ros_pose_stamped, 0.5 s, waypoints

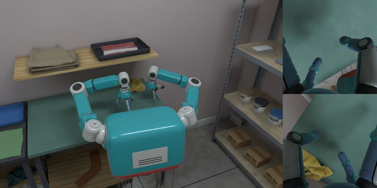R 535 -180 857, 23 3 -97, -14 99 0, 51, tips 0 -32 123, 96 0 109, 0 33 123, -95 0 110. L 384 41 888, 0 -1 -100, 14 -99 1, 51, tips 0 32 123, 96 0 108, 0 -32 123, -95 0 110. Base. Camera -930 257 1858, 81 -20 -55, -24 -97 0
right_pose: {position: {x: 0.5349, y: -0.1801, z: 0.8565}, orientation: {x: -0.071, y: 0.991, z: 0.008, w: 0.114}}
right_gripper: {position: 0.0514}
right_thumb: {thumb_x: 0.0000, thumb_y: -0.0322, thumb_z: 0.1232}
right_index: {index_x: 0.0961, index_y: 0.0000, index_z: 0.1087}
right_middle: {middle_x: 0.0000, middle_y: 0.0326, middle_z: 0.1232}
right_ring: {ring_x: -0.0947, ring_y: 0.0000, ring_z: 0.1099}
left_pose: {position: {x: 0.3836, y: 0.0412, z: 0.8877}, orientation: {x: 0.998, y: 0.068, z: 0.000, w: 0.004}}
left_gripper: {position: 0.0511}
left_thumb: {thumb_x: 0.0000, thumb_y: 0.0323, thumb_z: 0.1232}
left_index: {index_x: 0.0961, index_y: 0.0000, index_z: 0.1081}
left_middle: {middle_x: 0.0000, middle_y: -0.0322, middle_z: 0.1233}
left_ring: {ring_x: -0.0951, ring_y: 0.0000, ring_z: 0.1096}
base: {forward: 0.0000, left: 0.0000, turn_left: 0.000}

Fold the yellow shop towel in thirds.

right_pose: {position: {x: 0.6710, y: -0.1629, z: 0.8473}, orientation: {x: -0.068, y: 0.993, z: 0.006, w: 0.098}}
right_gripper: {position: 0.0512}
right_thumb: {thumb_x: 0.0000, thumb_y: -0.0323, thumb_z: 0.1232}
right_index: {index_x: 0.0965, index_y: 0.0000, index_z: 0.1086}
right_middle: {middle_x: 0.0000, middle_y: 0.0319, middle_z: 0.1231}
right_ring: {ring_x: -0.0963, ring_y: 0.0000, ring_z: 0.1083}
left_pose: {position: {x: 0.3840, y: 0.0413, z: 0.8871}, orientation: {x: 0.998, y: 0.069, z: 0.000, w: 0.004}}
left_gripper: {position: 0.0513}
left_thumb: {thumb_x: 0.0000, thumb_y: 0.0324, thumb_z: 0.1232}
left_index: {index_x: 0.0962, index_y: 0.0000, index_z: 0.1080}
left_middle: {middle_x: 0.0000, middle_y: -0.0315, middle_z: 0.1232}
left_ring: {ring_x: -0.0967, ring_y: 0.0000, ring_z: 0.1088}
